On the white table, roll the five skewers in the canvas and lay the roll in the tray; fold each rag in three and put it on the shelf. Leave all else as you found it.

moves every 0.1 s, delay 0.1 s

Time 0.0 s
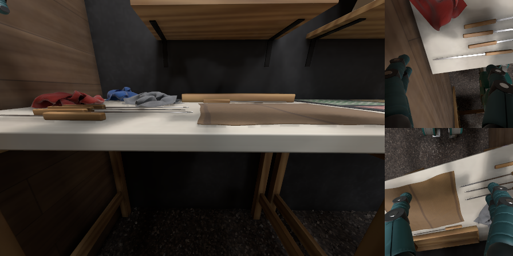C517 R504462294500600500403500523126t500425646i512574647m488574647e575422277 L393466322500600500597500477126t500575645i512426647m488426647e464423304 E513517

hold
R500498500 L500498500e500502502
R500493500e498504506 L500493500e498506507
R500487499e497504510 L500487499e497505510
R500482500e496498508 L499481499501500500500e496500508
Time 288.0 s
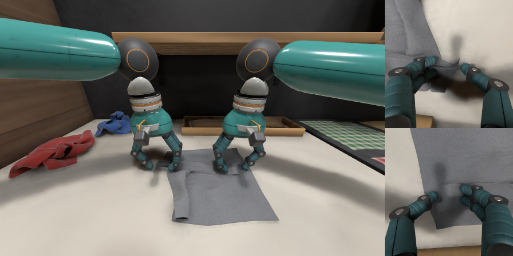C525 R527556315497600500400497500037t500473645i512526646m488526647e593503276 L481555315506600500400506499040t500529646i512472647m488472647e411489280 E500525

R501490497 L499490497500500503500
R501489497500500499500 L498491495
R501490496 L498491495500500501500
R501490495500500499500 L497491495500500501500
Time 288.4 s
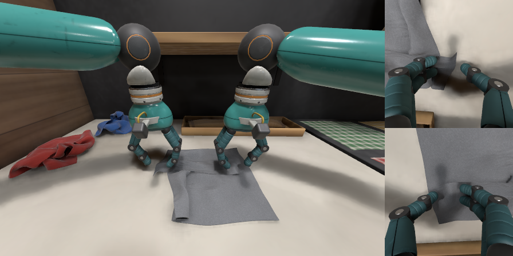C525 R528550314498600500400498500037t500472645i512526646m488526647e593502276 L480550313502600501400502499040t500529646i512472647m488472647e411487281 E500525

R501490495 L497491494499500502500
R501490495500500499500 L498491495
R501493496e502493502 L498493496500500501500
R501495498e503491502 L499496497
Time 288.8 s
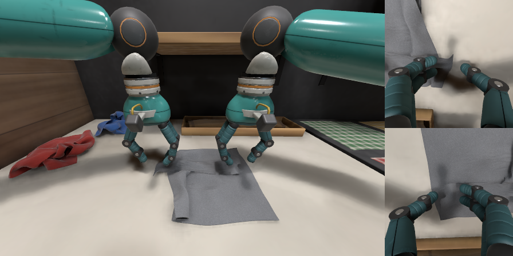C525 R528547312500600500400500500037t500472645i512526646m488526647e594499277 L479547311500600500400500499040t500529646i512472647m488472647e410485281 E500525

L500498499
R500500499 L500499500
hold
hold
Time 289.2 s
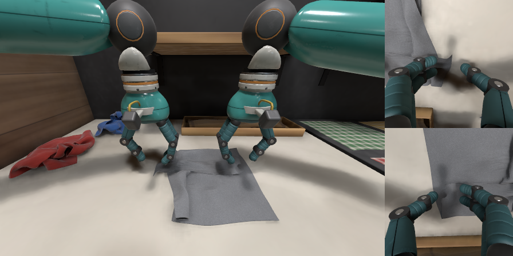C525 R529546311500600500400500500037t500472645i512526646m488526647e595498277 L478546311500600500400500499040t500529646i512472647m488472647e410485281 E500525

R500500499500496500500 L501500499500503500500t500499500i500501500m500501500
R501500497500492500500 L503500497500507500500t500496499i500503499m500503499
R502499495500487500500 L506500494500513500500t500499500i500501500m500501500
R503499494500483500500 L507500492500517500500m500501500
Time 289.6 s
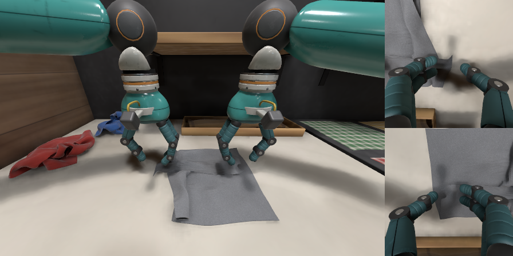C525 R529544310500600500400500492037t500472645i512526646m488526647e596495276 L479544310500600500400500507037t500527645i512474646m488473646e410482281 E500525

R503500493500482500500 L507499491500519500500
R503500493500481500500 L507499492500519500500
R502500492500481500500 L507500492500519501500
R502499493500482500500 L508500492500519501500
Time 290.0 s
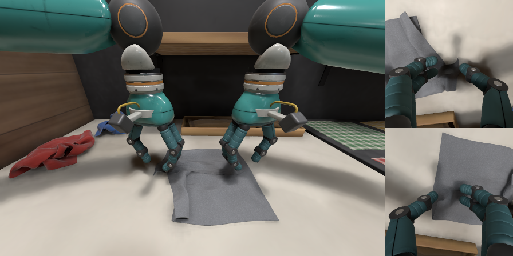C525 R530546307500600500408500460037t500472645i512526646m488526647e598496276 L483546306500600500408500538038t500528646i512473647m488473646e412484282 E500525

R503499493499481500500 L508500492500519500500
R503500493500481500500 L507500491500518500500
R502501492500481500500 L507500491500518500500
R503501492500481500500 L507500492500519500500e504496503
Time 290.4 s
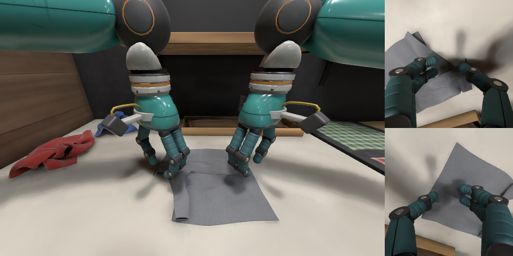C525 R531546303500600500423500436037t500472645i512526646m488526647e601495275 L486546302500600500422500563038t500528646i512473647m488473646e414484282 E500525

R502502493500482500500 L507502493499519500500e505496503
R502503493499482500500 L507503492499519500500
R501504493499481500500 L507504492500519500500
R501505493499481500500 L508505492500518500500
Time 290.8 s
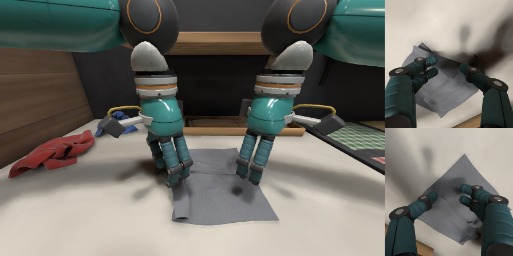C525 R532547300499600499445499417037t500472645i512526646m488526647e603495274 L489547299500600500444500583038t500528646i512473647m488473646e416483283 E500525

R502505493500481500500 L508505492499518500500
R502505493500481500500 L507504492499519500500
R501505493499482500500 L507504492500519499500
R501505493499482500500 L507505492500519499500
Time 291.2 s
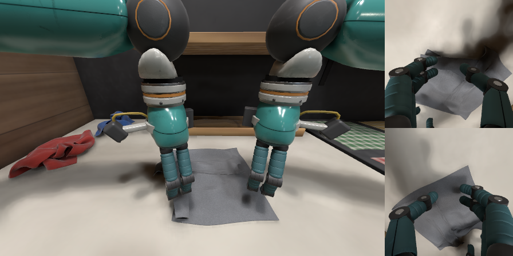C525 R533549297500600499471499404037t500472645i512526646m488526647e604494273 L493549295500600499470501595038t500528646i512473647m488473646e419484284 E500525

R501505492500481500500 L507505492499519500500
R502505493500482500500 L507504493499518500500
R502503495499486500500 L505503495500514500500
R500502497499491500500 L503502496500509500500
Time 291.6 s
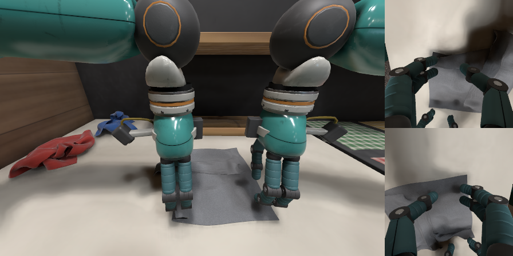C525 R534549294500600498496498400037t500472645i512526646m488526647e605492272 L495549292500600498496502600038t500528646i512473647m488473646e421482285 E500525

R499501498500496500500 L502501498500504500500
hold
hold
hold
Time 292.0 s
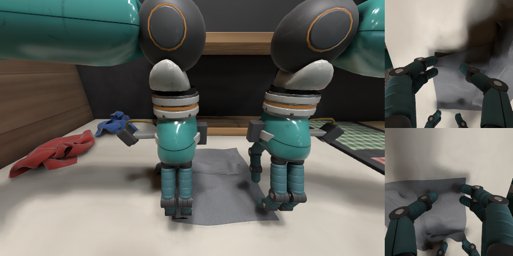C525 R533549293500600498500498400037t500472645i512526646m488526647e605492272 L496549291500600498499502600038t500528646i512473647m488473646e421483285 E500525

R500501500 L499501501
R500502500 L499502502
R499504500500499501500 L499504502
R499506500 L499504503
R499507500 L499505503
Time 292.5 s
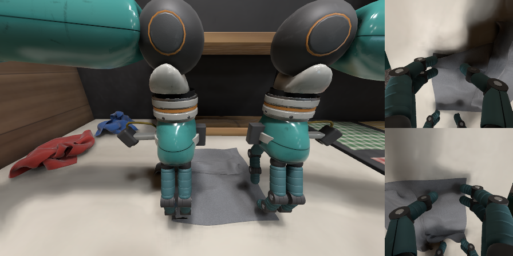C525 R533553294499600498501498400037t500472645i512526646m488526647e605495272 L495553293500600498499502600038t500528646i512473647m488473646e421485285 E500525

R499507500 L499505503
R499506500 L499506502
R500506500 L500506501
R500507500 L500506501
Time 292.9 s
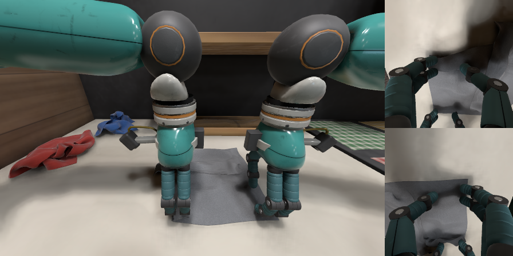C525 R533556294499600498501498400037t500472645i512526646m488526647e605497272 L495555293500600498499502600038t500528646i512473647m488473646e422487284 E500525

R500506500 L500506501
R500504500 L500505500
R500503500
L500501500
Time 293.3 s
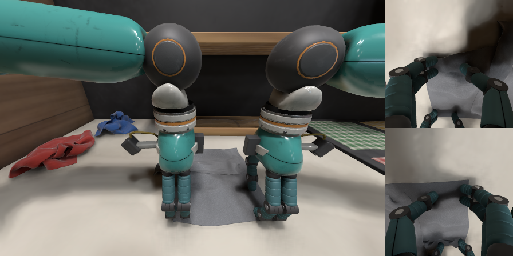C525 R533557294499600498501498400037t500473645i512526646m488526646e605497272 L495557293500600498499502600037t500528646i512473647m488474646e422488284 E500525

hold
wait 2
Rt500500501 L497500500
L494500500
L493501501m500499501
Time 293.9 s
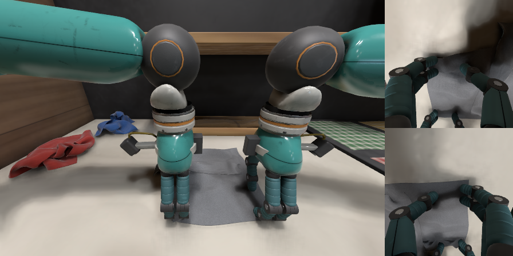C525 R533557294499600498501498400036t500473645i512526646m488526646e605497272 L494557293500600498499502600037t500528646i512473647m488474646e420488284 E500525

L492501501
Rm500501500 L492501500
Rt500499500 L492501500
L492501500
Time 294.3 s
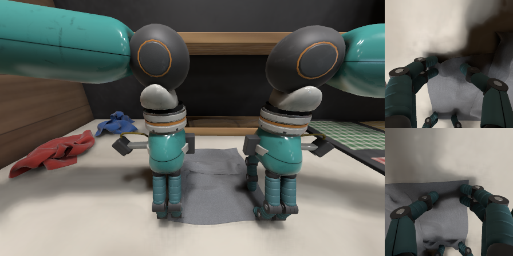C525 R533557294499600498501498400036t500473646i512526646m488526646e605498272 L491557294500600498499502600037t500528646i512473647m488474647e417487283 E500525

L492501500
Rt500498501i500501501 L492502500m500499500
L493502500
Rm500501501 L493502500
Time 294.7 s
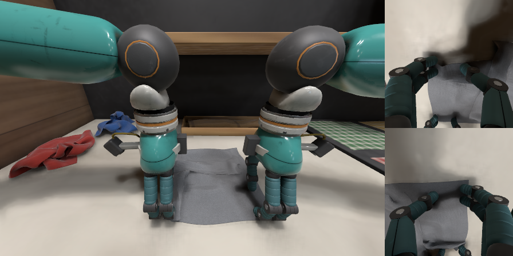C525 R533557294499600498501498400036t500473646i512526647m488526646e605497272 L488557293500600498499502600037t500528646i512473647m488474647e415487282 E500525

L493502501
Rt500498500 L493501501
L492502500
L492502500
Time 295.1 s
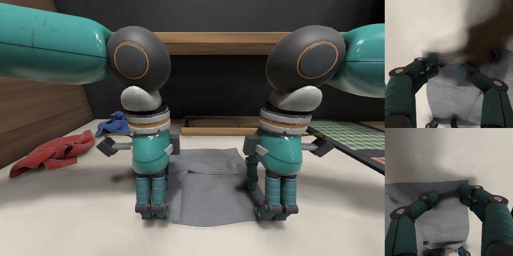C525 R533557294499600498501498400037t500473646i512526647m488526647e605497272 L485557294500600498499502600037t500527645i512473647m488474646e412487281 E500525

Rm500501500 L493502500
L495502500
hold
hold
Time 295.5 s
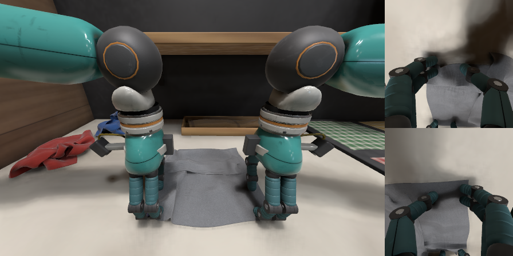C525 R533557294499600498501498400037t500472645i512526647m488526647e605497272 L483557293500600498499502600037t500527645i512473647m488474646e410487280 E500525

hold
L501500500
L502498499
L503498499m500499501
Ri500502500 L504499498
L504500498m500501500
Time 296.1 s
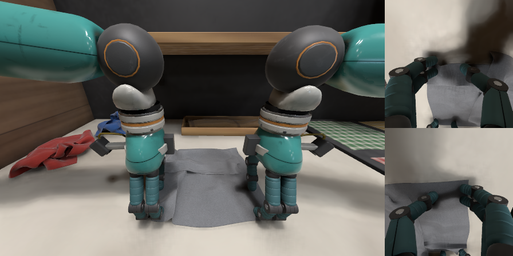C525 R533555293499600498501498400037t500472645i512526647m488526647e604495271 L484555293500600498499502600038t500528646i512473647m488473647e411484281 E500525

L504501498
L502503499
L501505500
hold
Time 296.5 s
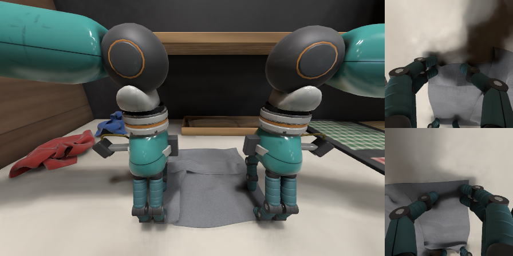C525 R533557294499600498501498400037t500473645i512527646m488526647e605497272 L485557292500600498499502600038t500528646i512473647m488474647e412487281 E500525

Ri500502501
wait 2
Rt500504500i500496500m500496500 Lt500495500i500505500m500505500
Ri500495500m500495500
R500503500t500505500 Li500505500
Rt500505500i500495500m500495500 Lt500495500i500505500m500505500
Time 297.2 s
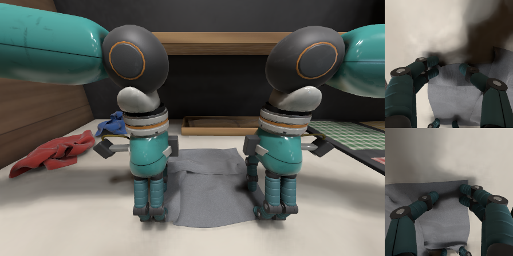C525 R533555293499600498501498400032t500475645i512524646m488523646e604495271 L485555292500600498499502600031t500525646i512477647m488477646e412485281 E500525

Rt500505500i500496500m500495500 Lt500495500i500505500m500504500
Rt500505500i500496500 Lt500495500i500505500m500504500
Rt500505500i500496500m500495500 Lt500494500i500505500m500504501
Rt500505500i500496500m500496500 Lt500494500i500505500m500504501
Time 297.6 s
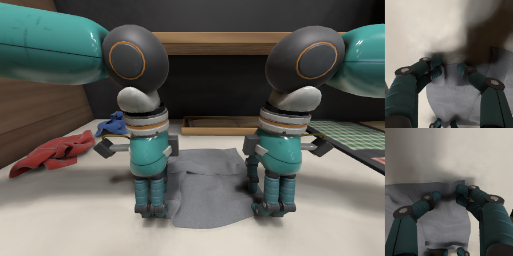C525 R533557294499600498501498400023t500479646i512519646m488519646e605498272 L485557293500600499499501600024t500522646i512482647m488481646e412487281 E500525

Rt500505500i500496500m500496500 Lt500494500i500505500m500504500
Rt500505500i500496500m500496500 Lt500494500i500505500m500505500
Rt500505500i500496501m500496501 Lt500494500i500505500m500505500
Rt500506499i500496500m500496500 Lt500494499i500505500m500505500
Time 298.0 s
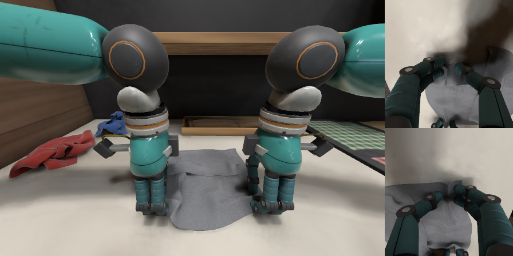C525 R533557294499600499501499400015t500483646i512515646m488514646e605497272 L485557293500600499499501600013t500517646i512488647m488486647e412487281 E500525

Rt500506500i500496500m500495500 Lt500493499i500505500m500505500
Rt500505500i500495500m500495500 Li500506500m500505500
Rt500505500 Lt500495500i500506500m500505500
Rt500505500i500496500m500495500 Lt500495500i500506500m500504500
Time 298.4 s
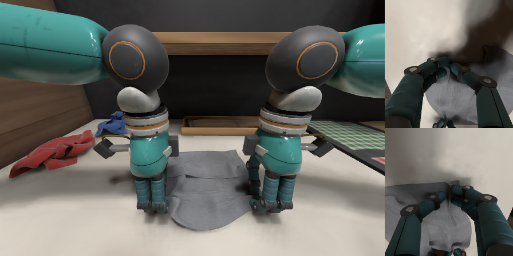C525 R533557294499600498501498400003t500489646i512509646m488509646e605498272 L485557292500600498499502600001t500511646i512494647m488492646e412487281 E500525

Rt500505500i500496500m500495500 Lt500495500i500506500m500505500
Rt500505500i500496500m500495500 Lt500494499m500505500
Rt500506499i500495500m500494500 Lt500498499m500505500
Rt500502499i500494500m500498500 Li500504498m500506499
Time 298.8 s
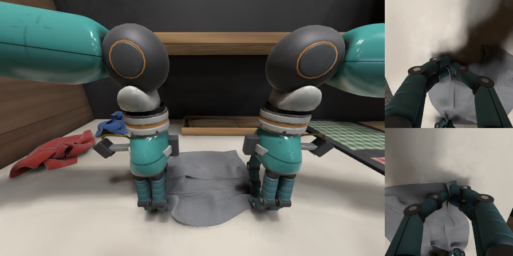C525 R533557294499600498501498400000t500490647i512508648m488506648e605497272 L485557292500600498499502600000t500511647i512495648m488495647e412487281 E500525

Ri500493499m500499499 Lt500487494i500511495m500508496
Rt500509496i500495497m500494497 Lt500477489i500518491m500514492
Rt500519491i500488494m500487494 Lt500471483i500523487m500519489
Rt500527485i500482490m500480490
Rt500529483i500479489m500478488
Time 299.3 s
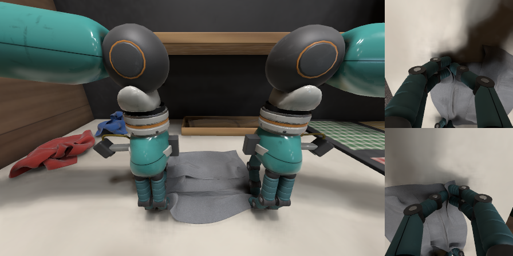C525 R533557294499600498501498400000t500491646i512506647m488506647e605497272 L485557292500600498499502600000t500510646i512496648m488496647e412487281 E500525

Lt500472484
Rm500478489
hold
hold
hold
hold
hold
R501504500
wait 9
R501503500 L499503501
R501501500 L499501501
R501498500 L498498501
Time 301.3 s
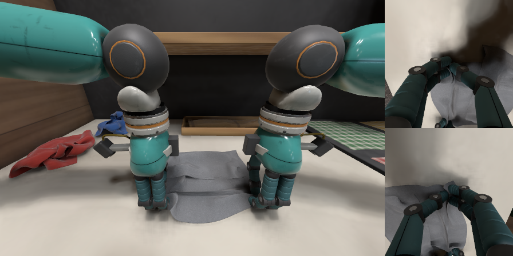C525 R533557294499600498501498400000t500493646i512505646m488504647e605497272 L485557293500600498499502600000t500510646i512496648m488496647e412487281 E500525

R500494501 L498494501
R500491502t500526484i500481490 L498492501
R500491502 L498492502
R500492502 L497492502
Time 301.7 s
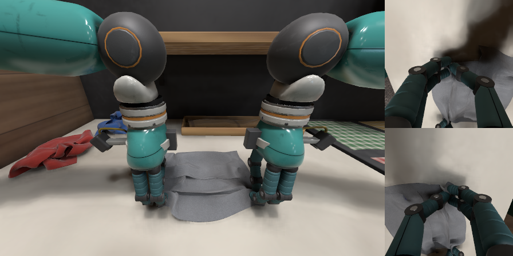C525 R533554294499600498501498400000t500493646i512505646m488504647e605495272 L484554293500600498499502600000t500510646i512496648m488496647e411485281 E500525

R500493502 L497493502
R500493502 L498493502
R500493502 L498493502
R500495502 L498494502
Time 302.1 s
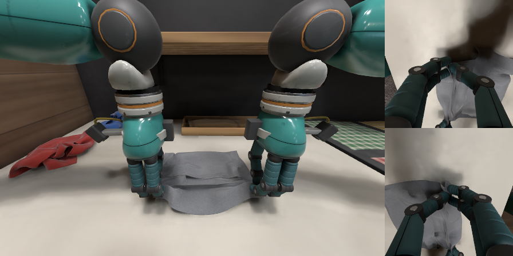C525 R533550295499600498501498400000t500493646i512505646m488504647e605494273 L483550294500600498499502600000t500510646i512496648m488496647e410483281 E500525

R500497501 L499497501
hold
L500500500
hold
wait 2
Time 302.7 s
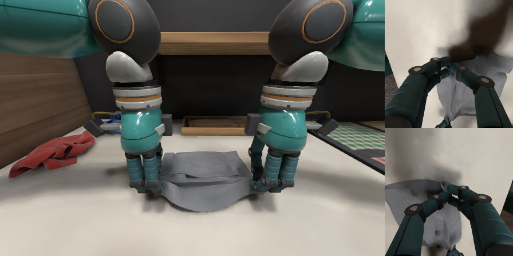C525 R533549296499600498501498400000t500493646i512505646m488504647e605493273 L483549294500600498499502600000t500510646i512496648m488496647e410482281 E500525

hold
R501501500 L500501500
hold
hold
L500501500
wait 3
R500501498 L500500498
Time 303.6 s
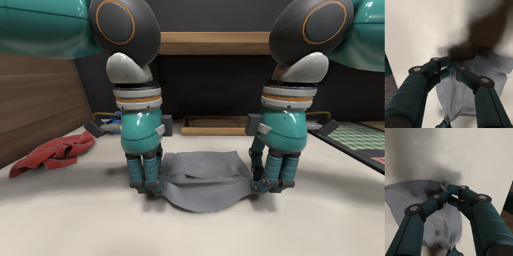C525 R533549296499600498501498400000t500493646i512505646m488504647e605493273 L483549294500600498499502600000t500510646i512496648m488496647e410482281 E500525

R500501495 L500500495
R500500491 L500501492
R500500488 L499501490
R500500487 L499500489
